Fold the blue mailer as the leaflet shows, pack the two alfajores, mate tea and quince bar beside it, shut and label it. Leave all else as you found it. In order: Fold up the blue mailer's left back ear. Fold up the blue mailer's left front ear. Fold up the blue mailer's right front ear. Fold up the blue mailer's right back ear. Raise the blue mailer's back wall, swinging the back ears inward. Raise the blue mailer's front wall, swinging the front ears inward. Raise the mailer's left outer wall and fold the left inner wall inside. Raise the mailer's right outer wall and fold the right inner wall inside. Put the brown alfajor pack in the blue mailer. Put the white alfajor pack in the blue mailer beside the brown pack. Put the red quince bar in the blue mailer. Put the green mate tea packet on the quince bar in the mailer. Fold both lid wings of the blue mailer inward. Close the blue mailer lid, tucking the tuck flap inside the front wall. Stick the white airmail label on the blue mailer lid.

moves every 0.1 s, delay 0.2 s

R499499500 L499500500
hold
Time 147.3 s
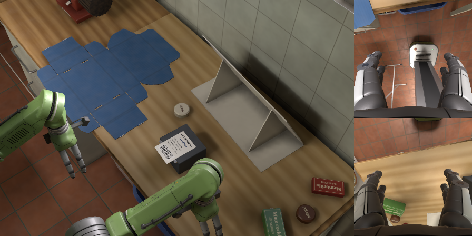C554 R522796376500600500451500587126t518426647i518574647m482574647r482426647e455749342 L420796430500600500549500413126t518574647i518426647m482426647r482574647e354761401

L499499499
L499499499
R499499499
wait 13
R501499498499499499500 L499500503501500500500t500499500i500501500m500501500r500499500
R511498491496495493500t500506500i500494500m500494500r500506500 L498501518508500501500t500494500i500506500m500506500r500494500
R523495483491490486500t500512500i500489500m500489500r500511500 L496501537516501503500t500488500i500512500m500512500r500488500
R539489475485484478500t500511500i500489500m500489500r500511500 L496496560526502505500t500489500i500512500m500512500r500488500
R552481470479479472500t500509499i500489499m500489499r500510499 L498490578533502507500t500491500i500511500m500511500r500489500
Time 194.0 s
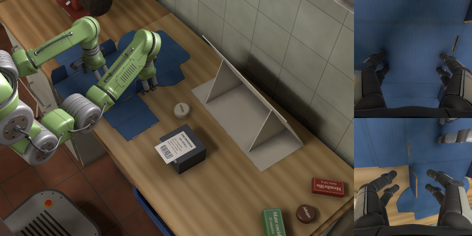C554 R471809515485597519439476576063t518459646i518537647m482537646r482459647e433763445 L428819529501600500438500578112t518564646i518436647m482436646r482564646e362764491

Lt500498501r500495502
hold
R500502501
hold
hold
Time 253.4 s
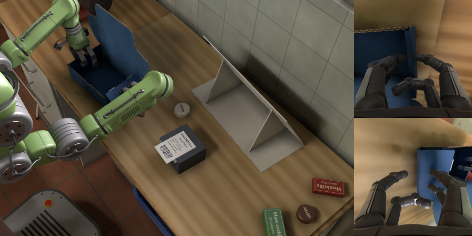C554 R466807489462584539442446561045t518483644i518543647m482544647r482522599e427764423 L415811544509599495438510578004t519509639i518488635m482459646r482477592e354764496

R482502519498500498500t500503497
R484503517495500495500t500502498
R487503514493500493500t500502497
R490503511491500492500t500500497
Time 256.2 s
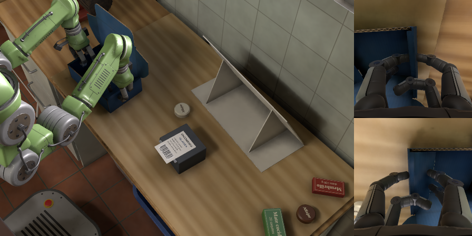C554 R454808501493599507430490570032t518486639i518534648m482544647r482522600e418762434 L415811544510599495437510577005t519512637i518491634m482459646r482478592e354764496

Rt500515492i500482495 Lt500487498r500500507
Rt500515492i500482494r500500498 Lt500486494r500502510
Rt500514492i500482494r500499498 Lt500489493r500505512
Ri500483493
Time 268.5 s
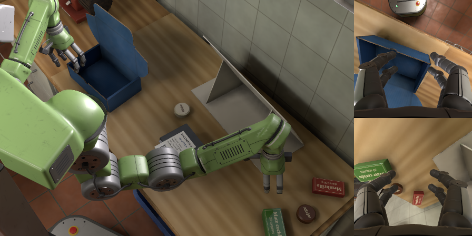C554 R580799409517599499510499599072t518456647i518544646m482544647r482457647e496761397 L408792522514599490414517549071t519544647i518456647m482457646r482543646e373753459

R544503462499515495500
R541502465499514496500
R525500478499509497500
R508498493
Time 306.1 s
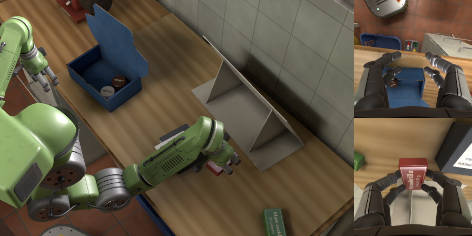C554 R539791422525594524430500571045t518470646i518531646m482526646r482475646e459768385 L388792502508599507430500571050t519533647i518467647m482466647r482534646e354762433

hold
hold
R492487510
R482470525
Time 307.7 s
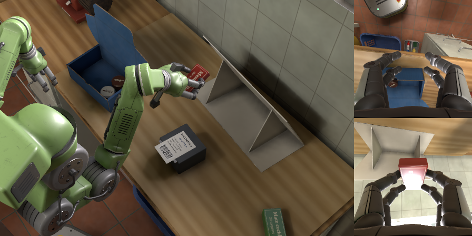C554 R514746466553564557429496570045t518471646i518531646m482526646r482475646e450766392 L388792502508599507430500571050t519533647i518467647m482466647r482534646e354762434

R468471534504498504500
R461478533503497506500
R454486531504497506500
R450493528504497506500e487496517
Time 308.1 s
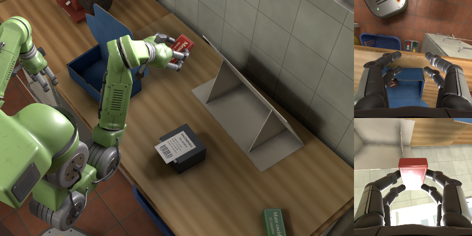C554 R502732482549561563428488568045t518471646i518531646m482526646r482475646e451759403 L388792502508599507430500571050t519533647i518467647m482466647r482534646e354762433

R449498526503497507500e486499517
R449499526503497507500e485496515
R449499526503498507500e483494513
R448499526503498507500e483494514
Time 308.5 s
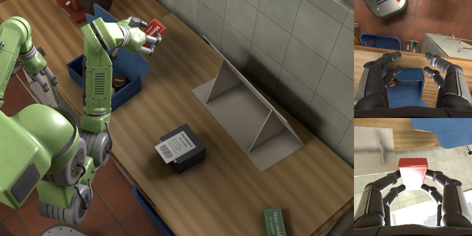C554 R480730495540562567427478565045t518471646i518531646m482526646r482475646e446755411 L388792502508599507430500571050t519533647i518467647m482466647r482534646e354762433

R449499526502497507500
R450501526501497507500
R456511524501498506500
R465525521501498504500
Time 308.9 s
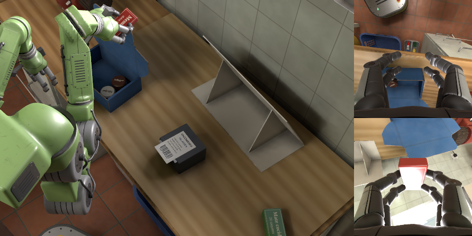C554 R458730507532564570428469562045t518471646i518531646m482526646r482475646e438753417 L388792502508599507430500571050t519533647i518467647m482466647r482534646e354762433

R474538518498498503500
R481547516493498503500
R484552515487499503500
R484552515481499502500
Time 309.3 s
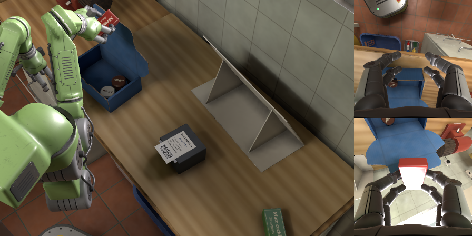C554 R444742516527567569429466561045t518471646i518531646m482526646r482475646e433754419 L388792502508599507430500571050t519533647i518467647m482466647r482534646e354762433

R484551516478499501500
R484551517476500501500
R484551516477500501500
R484551516480499501500
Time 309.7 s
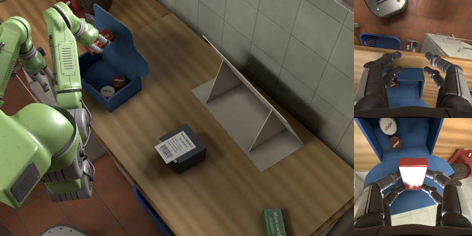C554 R437766523525585547429483568045t518471646i518531646m482526646r482475646e430752426 L388792502508599507430500571050t519533647i518467647m482466647r482534646e354762433

R485552514487499501500
R486550512
R491547507
R496542502e498521500 Le501499501
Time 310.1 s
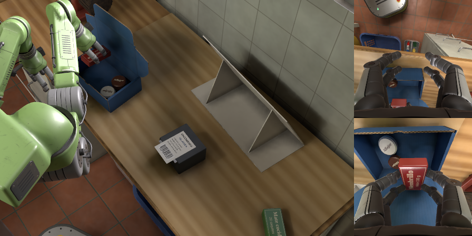C554 R430789530524594523429501570045t518471646i518531646m482526646r482475646e427745439 L388792503508599507430500571050t519533647i518467647m482466647r482534646e354762433

R499541499
R500539499
R500530499
R500519499
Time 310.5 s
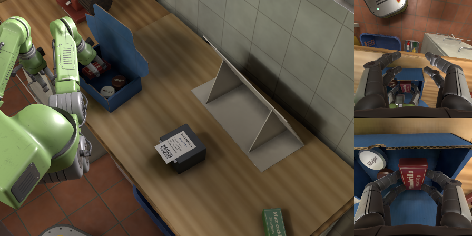C554 R428810531524594524429500570045t518471646i518531646m482526646r482475646e426754440 L388792502508599507430500571050t519533647i518467647m482466647r482534646e354761433

R500511499
R501511498500500500500
R501511498i500484496m500494499r500506499
hold
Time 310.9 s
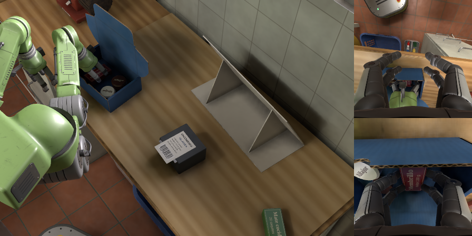C554 R427816532524594525429500570045t518470646i518531647m482526646r482474646e426756440 L387792502508599507430500571050t519533647i518467647m482466647r482534646e354761433

hold
hold
Rt500511497i500486496m500495499
Rt500505499i500494499m500498500r500503500
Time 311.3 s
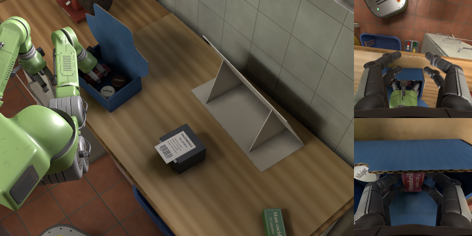C554 R427816532525593526429500570045t518470646i518531647m482526645r482474645e426756440 L388792502508599507430500571050t519533647i518467647m482466647r482534646e354761433

Rt500499500i500501500m500500501r500500501
Ri500501500m500501500r500499500
Rt500499500i500502500m500502500r500498500
Rt500498500i500502500m500504501r500497501
Rt500496500i500504500m500506501r500495501
Rt500490500i500509500m500516502r500486502
Rt500486500i500513500m500526502r500476502
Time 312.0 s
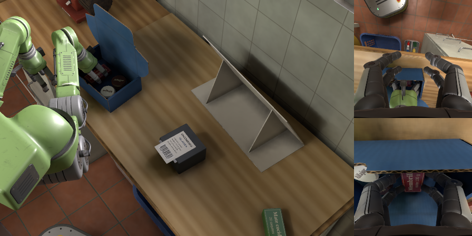C554 R427816532524594525429500570051t518467647i518534647m482526644r482473644e426756440 L388792502508599507430500571050t519533647i518467647m482466647r482534646e354761434

Rt500490500m500519501r500472502
Ri500509500m500508500r500487500
Ri500509500r500499500
Ri500510500m500498500r500505500
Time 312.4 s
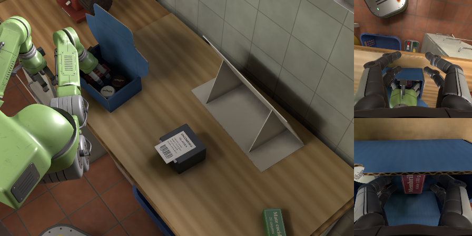C554 R428817532523594525429500570070t518454647i518540646m482548647r482449646e426756440 L388792502508599507430500571050t519533647i518467647m482466647r482534646e354761433

R501488498t500499500i500509500
R501470498
R501456499i500501500
R503455496i500497500
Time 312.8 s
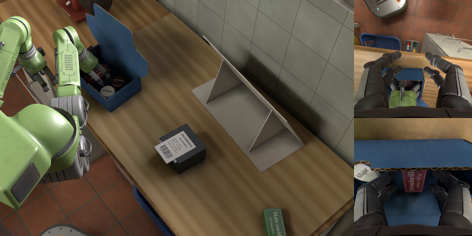C554 R428814532524594524429500570081t518454647i518550646m482547647r482452646e426756440 L388792502508599507430501571050t519533647i518467647m482466647r482534646e354761433

R512464486499499500500i500496500
R524477475498497500500
R535488466497495501500
R542493460497494501500
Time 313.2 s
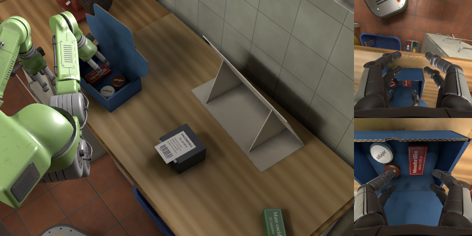C554 R431798528523594524428500569079t518453647i518548646m482547647r482453646e427751438 L387792502508599507430501571050t519533647i518467647m482466647r482534646e354761433

R544496457497494501500
R544498456497494501500
R544498456497493501500
R544497457496493501500
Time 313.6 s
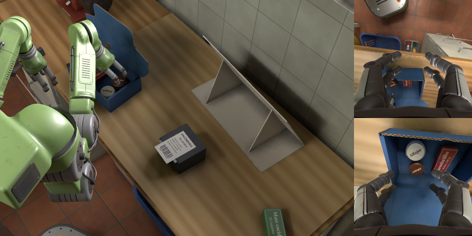C554 R448795512519595523422501562078t518453647i518547646m482547647r482453646e435757425 L388792502508599507430501571050t519533647i518467647m482466647r482534646e354761433

R544497457496494501500
R544497457496494500500
R544498456496494500500
R543498456497494501500
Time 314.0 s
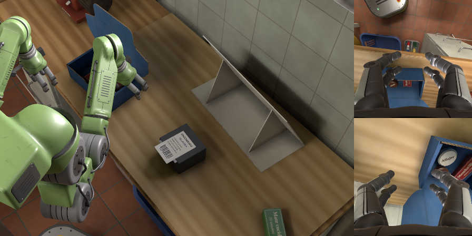C554 R466793494516596521416502554078t518453647i518547646m482547647r482453646e443761412 L388792502508599507430501571050t519533647i518467647m482466647r482534646e354761433

R543498456497494501500
R543499456496494501500
R543501456496494501500
R542502456497494500500
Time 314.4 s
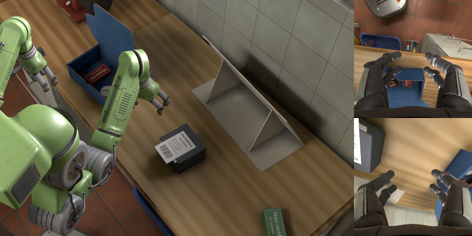C554 R485792476512597519411502546078t518453647i518547646m482547647r482453646e447763401 L388792502508599507430501571050t519533647i518467647m482466647r482534646e354761433

R541502456497493500500
R541502457497493501500
R541502457497494501500
R541502456496494500500
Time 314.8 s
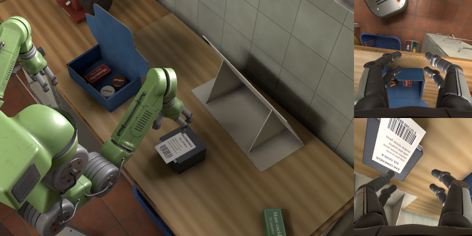C554 R503793457509598516407503536078t518453647i518547646m482547647r482453646e451763394 L388792502508599507430500571050t519533647i518467647m482466647r482534646e354761433

R541502456496494500500
R541502456497494500500
R541502457497494500500e520494495
R541502457497494500500
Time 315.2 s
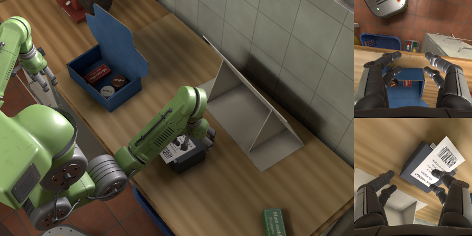C554 R523795436506599512404502526078t518453647i518547646m482547647r482453646e459762391 L388792502508599507430500571050t519533647i518467647m482466647r482534646e354761433

R540501457497494500500
R540502457497494500500e528494494
R541502457497494500500e530491494
R541502457497494500500e531492493
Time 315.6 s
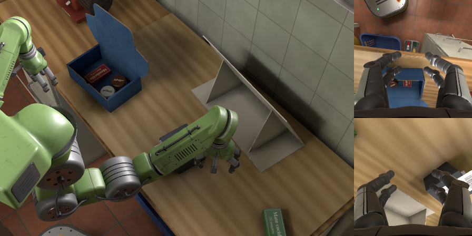C554 R540796418503600509401501517078t518453647i518547646m482547647r482453646e470759388 L388792502508599507430500571050t519533647i518467647m482466647r482534646e354761433

R540501457497494500500e534495492 Le500499501
R540501457496494500500
R541501457496494500500
R541501457497494499500
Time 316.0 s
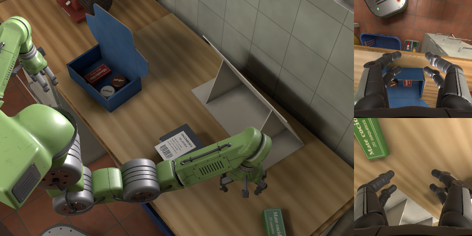C554 R556797401501600506400500508078t518453647i518547646m482547647r482453646e481756385 L388792502508599507430500571050t519533647i518467647m482466647r482534646e354761433

R541501457497494499500
R540501458497494499500
R528499471498495499500
R511498488
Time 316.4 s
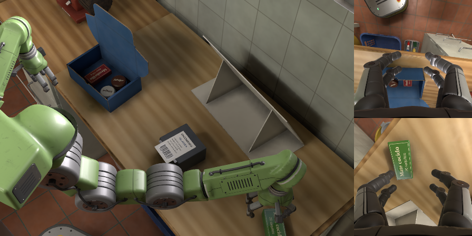C554 R576798380499600501400499498078t518453647i518547646m482547647r482453646e501750378 L388792502508599507430500571050t519533647i518467647m482466647r482534646e354761433

R501499499
hold
hold
R499505501
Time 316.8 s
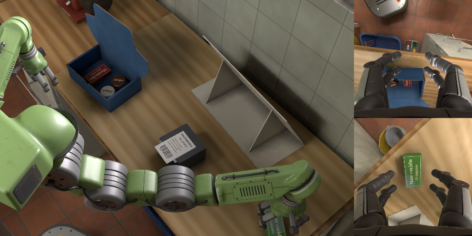C554 R579798377499600501400499496078t518453647i518547646m482547647r482453646e503749377 L388792502508599507430500571050t519533647i518467647m482466647r482534646e354761433

R500513501500499500500
R500518501
R501518502500499499500
R499520502
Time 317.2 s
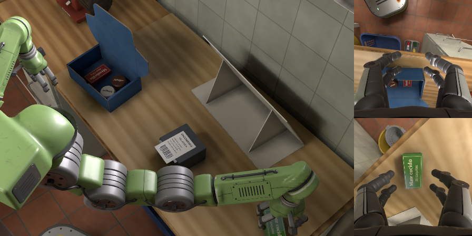C554 R579803378499600501400499495078t518453647i518547646m482547647r482453646e503751377 L388792502508599507430500571050t519533647i518467647m482466647r482534646e354761433

R498521501
R498523500
R499522499
R499515499
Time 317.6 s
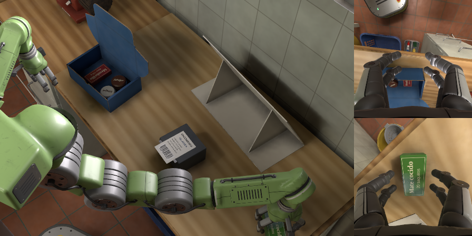C554 R580811378500600501400500494078t518453647i518547646m482547647r482453646e503754377 L388792502508599507430500571050t519533647i518467647m482466647r482534646e354761433

R499505499
hold
hold
R498499500
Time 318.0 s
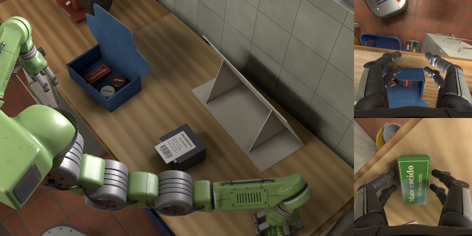C554 R580817378500600500400500494078t518453647i518547646m482547647r482453646e502757377 L388792502508599507430500571050t519533647i518467647m482466647r482534646e354761433

hold
R498499500
R498499500
hold
R498499500
hold
Ri500498500m500499500r500502500
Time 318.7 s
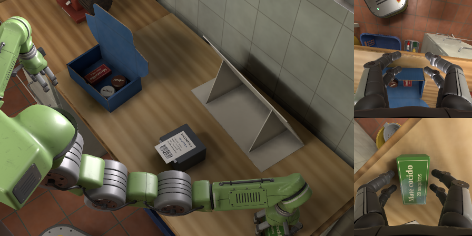C554 R579817378500600500400500494078t518453647i518547646m482547647r482453646e502757377 L388792502508599507430500571050t519533647i518467647m482466647r482534646e354761433

Rt500504500i500494500m500495500r500506500
hold
Rt500504500i500495500m500495500r500505500
Rt500504500i500495500m500495500r500505500
Rt500505500i500495500m500495500r500505500
Rt500505500i500495500m500495500r500505500
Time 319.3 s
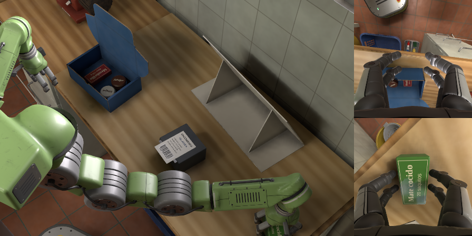C554 R579817378500600500400500494067t518458647i518541646m482541647r482459646e502757377 L388792502508599507430500571050t519533647i518467647m482466647r482534646e354761433

Rt500505500i500495500m500495500r500505500
Rt500505500i500495500m500495500r500505500
Rt500505500i500495500m500495500r500505500
Rt500505500i500495500m500495500r500505500
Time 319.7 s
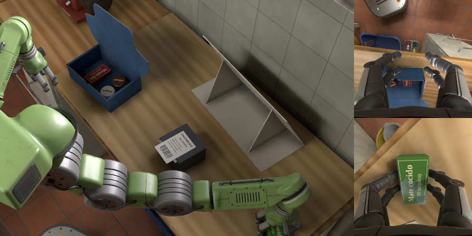C554 R579817378500600500400500494057t518463647i518536646m482536647r482464646e502757377 L388792502508599507430500571050t519533647i518467647m482466647r482534646e354761433

Rt500501500i500498500m500498500r500502500
Rt500505499i500493499m500492498r500507499
Rt500508498i500487498m500487497r500512498
Rt500510498i500486497m500485497r500514497
hold
Rm500487497
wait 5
R499498499
hold
hold
R498484500
R497469501
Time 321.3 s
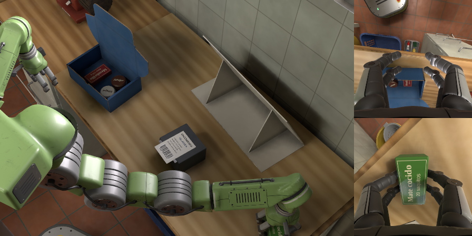C554 R579817378500600500400500494050t518467647i518532646m482533646r482467646e502757377 L388792502508599507430500571050t519533647i518467647m482466647r482534646e354761433

R491467509500501500500
R482473519500502501500
R472480530499503501500
R465484539500505500500
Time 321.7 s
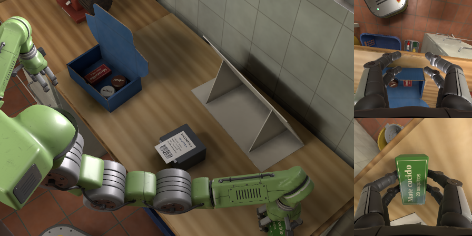C554 R578808380500600501400500495050t518467647i518532646m482533646r482467646e501755378 L388792502508599507430500571050t519533647i518467647m482466647r482534646e354761433

R462487543500506500500
R462487543500506501500
R462488543500505501500
R462488543501505501500
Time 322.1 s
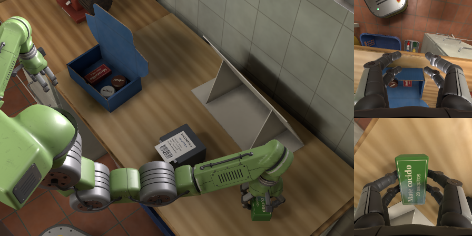C554 R563800398501600500400501502050t518467647i518532646m482533646r482467646e487756386 L388792502508599507430500571050t519533647i518467647m482466647r482534646e354761433

R461488543501505501500
R461487543501506501500
R461488543500506501500
R461488543500505502500
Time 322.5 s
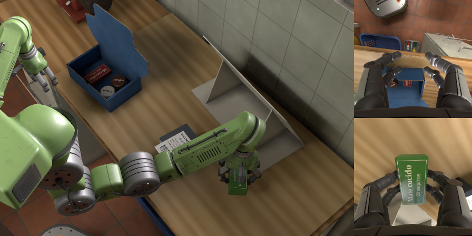C554 R549796413501600500400501509050t518467647i518532646m482533646r482467646e478755390 L388792502508599507430500571050t519533647i518467647m482466647r482534646e354761433

R459490541500505502500
R457493538501506501500e479497508 Le500499501
R453497535501506501500
R450499531500505501500
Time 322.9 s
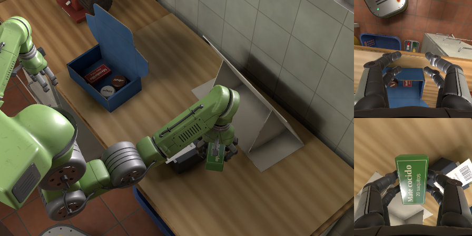C554 R533791431500600499401500517050t518467647i518532646m482533646r482467646e469751395 L388792502508599507430500571050t519533647i518467647m482466647r482534646e354761433

R448500529500505501500
R448501529501505501500
R449502529501506501500
R449502529500506501500
